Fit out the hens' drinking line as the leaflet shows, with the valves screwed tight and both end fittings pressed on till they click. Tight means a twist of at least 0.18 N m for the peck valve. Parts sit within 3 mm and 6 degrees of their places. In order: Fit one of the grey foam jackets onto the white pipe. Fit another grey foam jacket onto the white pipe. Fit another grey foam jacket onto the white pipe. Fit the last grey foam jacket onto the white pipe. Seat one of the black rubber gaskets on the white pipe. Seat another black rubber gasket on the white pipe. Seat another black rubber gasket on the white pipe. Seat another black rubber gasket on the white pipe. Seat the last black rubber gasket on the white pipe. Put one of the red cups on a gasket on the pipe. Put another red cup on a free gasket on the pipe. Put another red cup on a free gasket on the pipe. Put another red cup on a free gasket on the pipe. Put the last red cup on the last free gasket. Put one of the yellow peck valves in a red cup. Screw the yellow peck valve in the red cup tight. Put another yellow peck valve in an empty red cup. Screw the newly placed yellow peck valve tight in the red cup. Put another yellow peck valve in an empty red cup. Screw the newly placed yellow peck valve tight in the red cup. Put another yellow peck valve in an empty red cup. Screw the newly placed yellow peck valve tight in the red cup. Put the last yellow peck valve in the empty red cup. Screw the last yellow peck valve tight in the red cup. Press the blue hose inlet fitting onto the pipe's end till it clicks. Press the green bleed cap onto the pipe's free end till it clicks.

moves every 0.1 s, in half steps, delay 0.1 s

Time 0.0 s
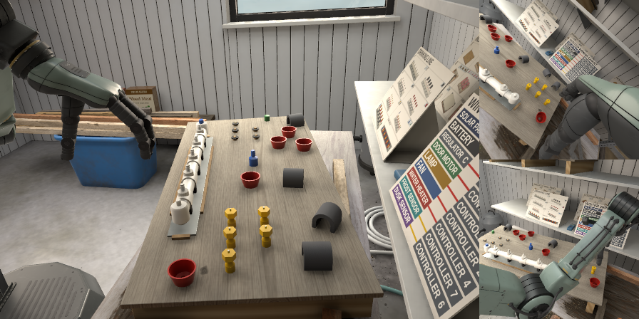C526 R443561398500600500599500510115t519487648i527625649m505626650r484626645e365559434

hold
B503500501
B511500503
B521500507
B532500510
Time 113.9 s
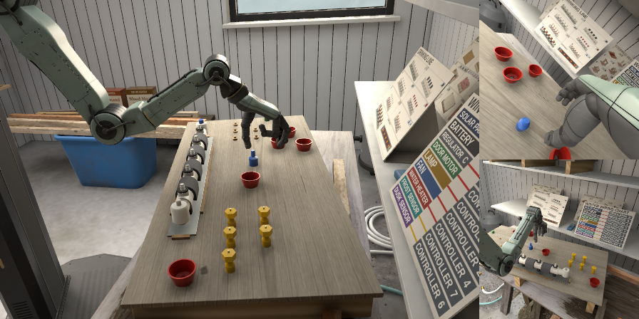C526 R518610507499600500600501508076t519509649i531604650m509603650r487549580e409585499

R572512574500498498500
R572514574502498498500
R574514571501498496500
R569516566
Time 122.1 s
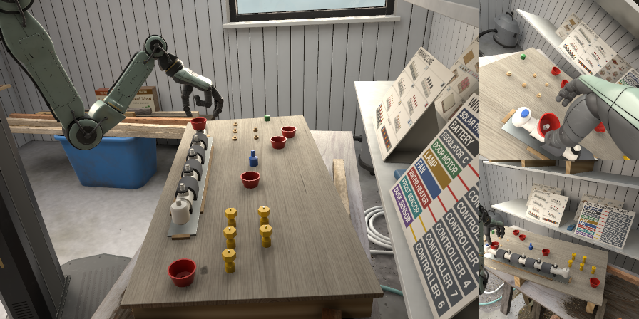C526 R467599557500600500600500502074t519509649i531603650m508603650r487548579e379594511

R603506521
R605514521
R605518521502502498500
R605520521
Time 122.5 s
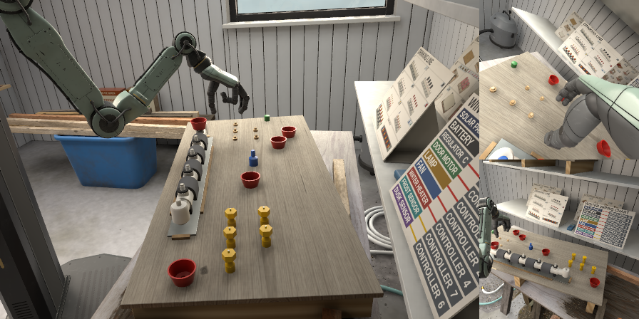C526 R490600561499600500600501502076t520509649i531604650m508604650r487548579e395589519

R603520521
R603520521
R603522521
R599520518501502496500
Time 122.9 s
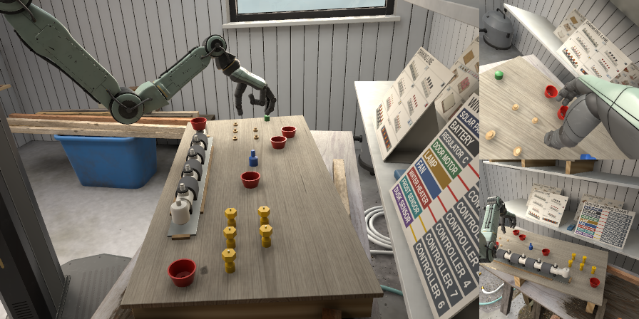C526 R513605566499600500600501501076t520509649i531604650m508604650r487548579e410580524

R590520518
R578524517502502498500
R567528513
R560530513
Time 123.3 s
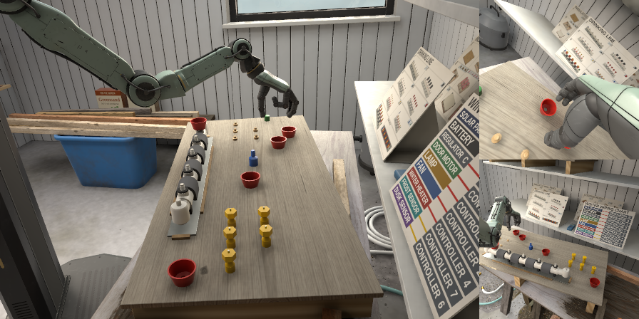C526 R532610570498600500600502500076t520509649i531604650m508604650r487548579e425569529

R550538511
R537548508
R517536504
hold
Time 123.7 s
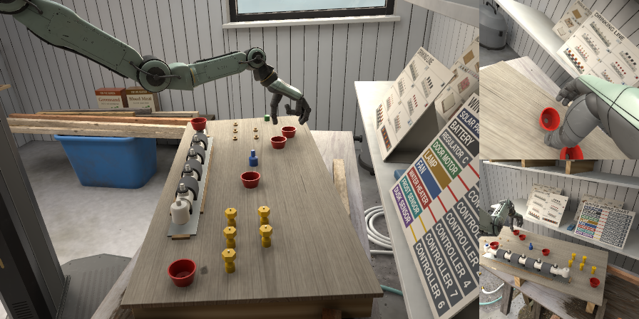C526 R542618571498600500600502500076t520509649i531604650m508604650r487548579e434559532

hold
hold
hold
hold
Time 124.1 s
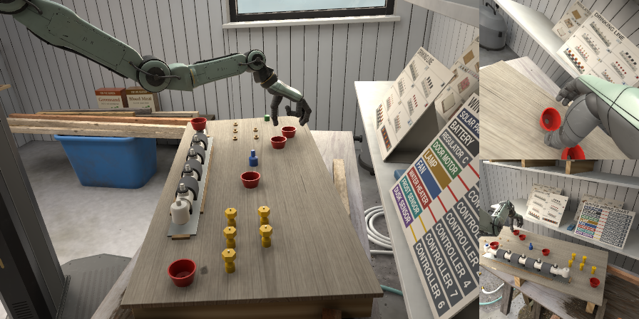C526 R542619572500600500600500500076t520509649i531604650m508604650r487548579e434559532

R500502502
R502502502
hold
R500500500
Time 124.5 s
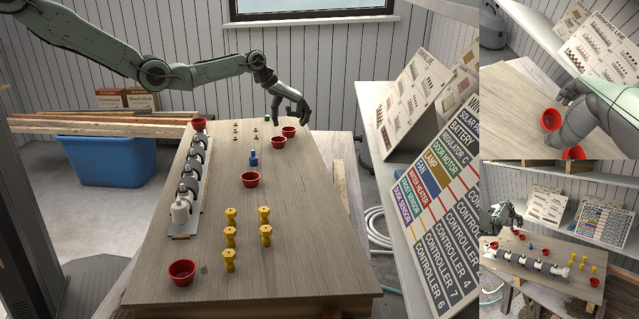C526 R543619572500600500600500500076t520509649i531604650m508604650r487548579e434558532

hold
hold
R500518500t500504500i500496500m500497500
R498536498t500506500i500494500m500495500
R498536498m500495500
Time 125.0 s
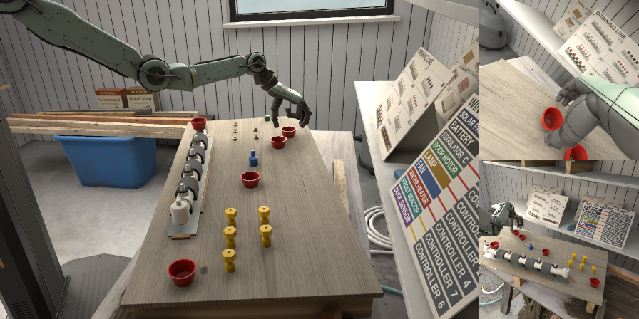C526 R542622572499600500600501500072t520511649i531601650m508602650r487548579e434558532

R500526500t500504500i500495500m500495500
R500512500t500504500i500495500m500495500
Ri500495500m500495500
Rt500504500i500495500m500495500
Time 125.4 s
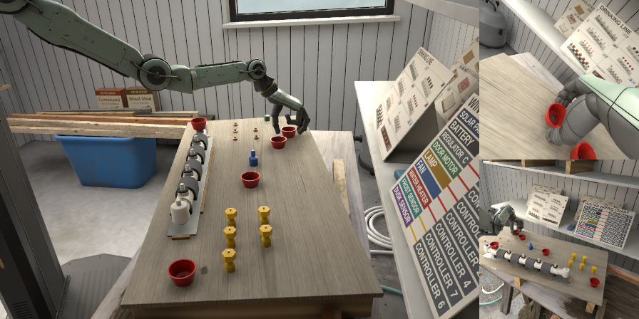C526 R542627572500600500600500500060t520516649i531594650m508595650r487548579e434558532

Rt500504500i500495500m500495500
Rt500504500i500495500m500495500
Rt500504500i500495500m500495500
Rt500504500i500495500m500495500
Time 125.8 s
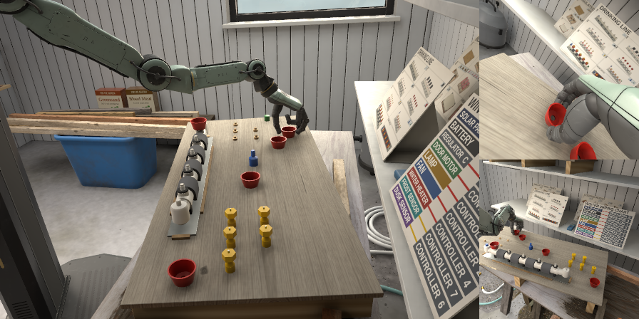C526 R542627572500600500600500500050t520520649i531589650m508589650r487548579e434558532

Rt500499500i500501500m500494500
Rt500504499i499499499m500499499
Rt500509499i499497500m500498499r500500498
Rt501513498i499495499m500497498r500500496
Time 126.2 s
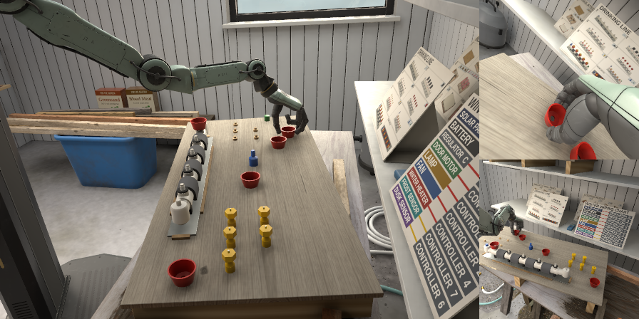C526 R542627572500600500600500500048t520520649i531588650m508587650r487548579e434558532

Rt501511499
Rt501511499i500494499m500494499r500500496
Rm500494499r500500497
R500498500r500500497
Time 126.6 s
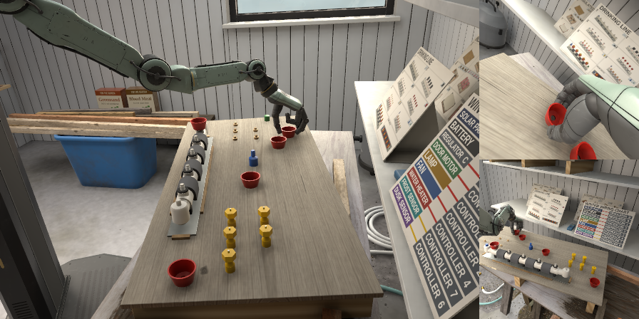C526 R542627572500600500600500500046t520522649i531587650m508587650r487548574e434558532

Ri499494499r500501497
hold
Rr500501497
hold
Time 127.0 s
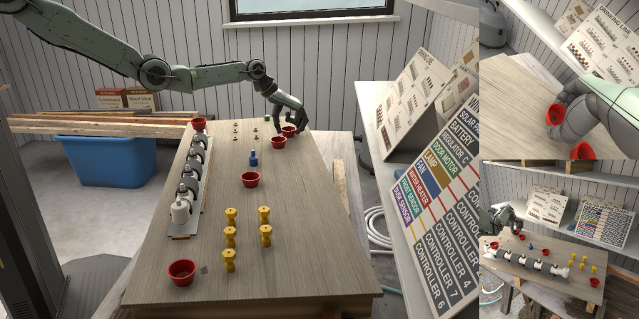C526 R542626572500600500600500500046t520522649i531587650m508587650r487549571e434558532

Rr500501498
R495490497
R486472491r500502499
R469466482
